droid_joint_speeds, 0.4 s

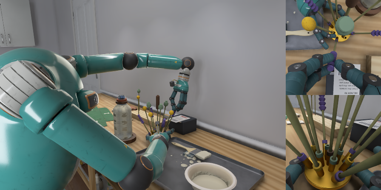R joints 58 17 -64 75 111 -10 15, 478 216 34, 26 94 -21, 96 -23 14, 88, tips 0 -56 150, 12 76 146, -12 24 146. L joints 102 46 -87 47 -67 99 135, 576 236 162, -29 -7 -95, -38 92 5, 1, tips 0 10 145, 12 -7 147, -12 -10 147. Torso joints 455. Base. Camera 211 -711 447, 20 96 -21, 98 -21 -3

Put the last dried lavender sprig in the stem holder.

[0.00, 0.00, 0.00, 0.00, 0.00, 0.00, 0.00, 0.42, 0.000, 0.000, 0.000, 0.000, 0.000, 0.000, 0.000, 0.000, 0.000, 0.00, 0.00, 0.00, 0.00, 0.00, 0.00, 0.00, 0.90, 0.000, 0.019, 0.001, 0.000, -0.019, 0.000, 0.000, -0.017, 0.001, 0.000, 0.000, 0.000, 0.000]
